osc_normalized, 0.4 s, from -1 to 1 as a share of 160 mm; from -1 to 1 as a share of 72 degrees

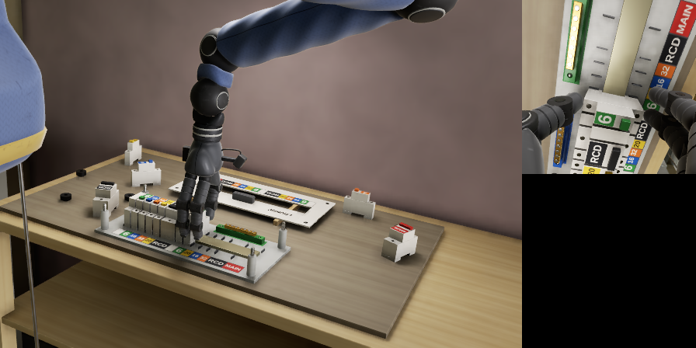R 538 -257 68, -1 1 -100, -100 -8 1, 78, tips 0 -43 178, 15 57 178, -15 56 179. Base. Camera -533 -772 598, 89 32 -33, 37 -93 8

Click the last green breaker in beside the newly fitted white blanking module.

[0.002, 0.005, 0.087, 0.000, 0.000, 0.000, 0.03, 0.000, 0.012, 0.000, 0.000, -0.008, 0.000, 0.000, -0.009, 0.000, 0.000, 0.000, 0.000]
